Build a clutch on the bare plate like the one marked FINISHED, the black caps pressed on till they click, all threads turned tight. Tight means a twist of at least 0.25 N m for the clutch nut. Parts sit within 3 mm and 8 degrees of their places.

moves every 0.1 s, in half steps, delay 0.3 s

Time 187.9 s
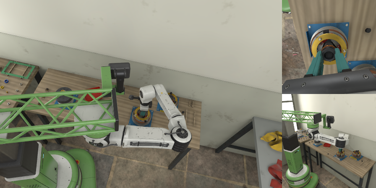C556 R534801413500600500535500594033e569726340

R498500500498614500500
R498500500498614500500
R498500500498614500500e498522502
R498500500498612500500
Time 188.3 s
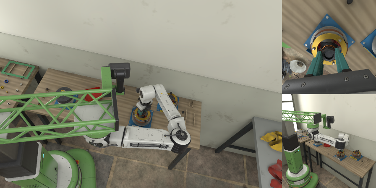C556 R534801413500600500588500548033e569730339

R498500500500612500500
R498500500500612500500
R498500500498614500500
R498500500500614500500
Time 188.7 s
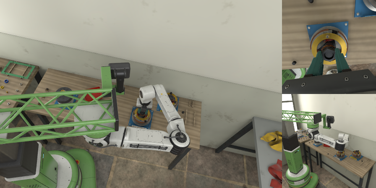C556 R534801413500600500596500471033e568734338

R498500500500614500500
R498500500498612500500
R498500500500612500500e494532499
R498500500500614500500
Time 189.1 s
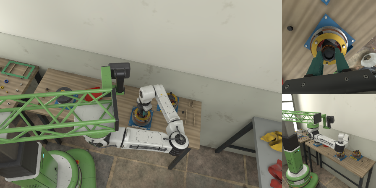C556 R534801413500600500545500410033e568737338

R498500500500614500500
R498500500500614500500
R498500500500612500500
R498500500500596500500
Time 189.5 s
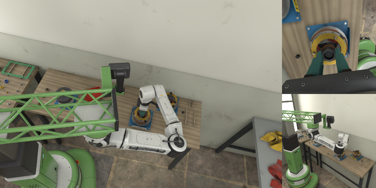C556 R534802413500600500466500406033e567743337

R498500500500556500500
hold
hold
R498500500500500502513
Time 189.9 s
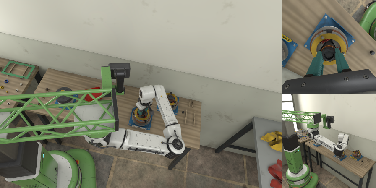C556 R534802413500600500417500444033e566747337

hold
hold
hold
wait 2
R500500500500498500500
